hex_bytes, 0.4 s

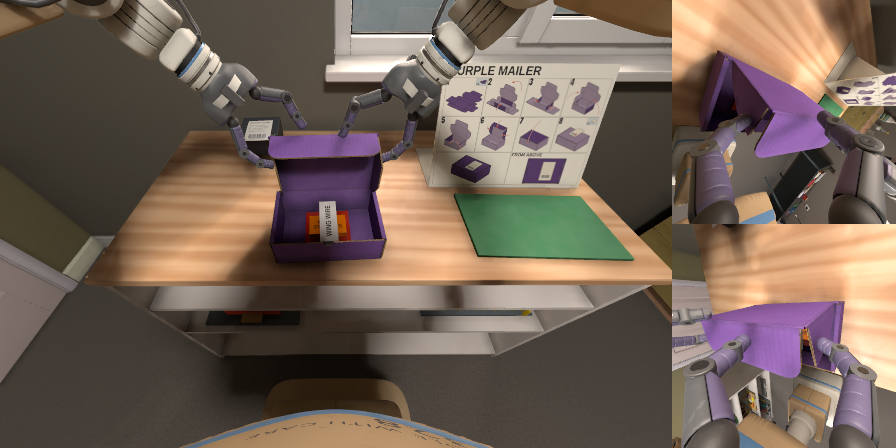R 56 257 407, -53 84 10, 85 53 -5, 77, tips 0 -47 146, 0 47 147. L -98 256 410, 57 81 15, 64 -55 53, 78, tips 0 47 146, 0 -47 146. Base. Head 0 50. Camera 473, 0 77 64, 100 0 0

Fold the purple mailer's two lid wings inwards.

7F08088098077F67F28228008008008008008008137FB875A438B07366D1800800800800800800800800800800800
